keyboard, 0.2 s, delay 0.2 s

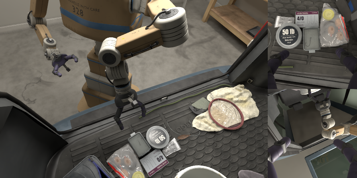R -281 589 528, 62 -34 -71, 66 -27 70, 85, tips 0 -51 146, 0 50 147. L 34 624 278, 28 86 -42, -84 0 -55, 92, tips 0 54 146, 0 -54 147. Camera 800, 5 82 57, 100 -6 0

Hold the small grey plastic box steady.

R> f18 L> f18
